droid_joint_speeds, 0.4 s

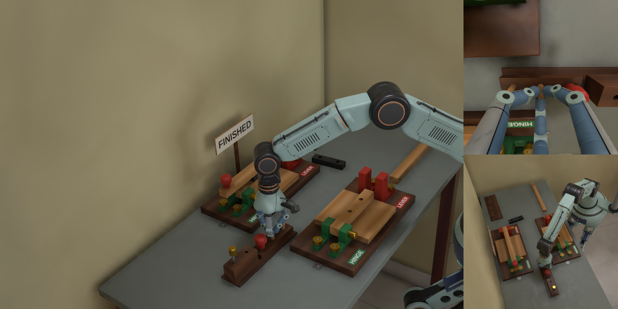R joints -5 40 68 -1 62 -19, 595 55 53, 0 0 -100, 91 41 0, 7, tips 0 -11 146, 10 6 146, -10 5 147. Torso joints 181. Base. Camera 517 1391 1150, 11 -85 -52, -99 -7 -9

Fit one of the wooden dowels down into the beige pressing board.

[0.00, -0.09, -0.02, 0.00, 0.11, 0.00, 1.00, 0.000, 0.000, 0.000, 0.003, 0.001, 0.001, 0.000, 0.000, 0.000, 0.000, 0.000, 0.000, 0.000]
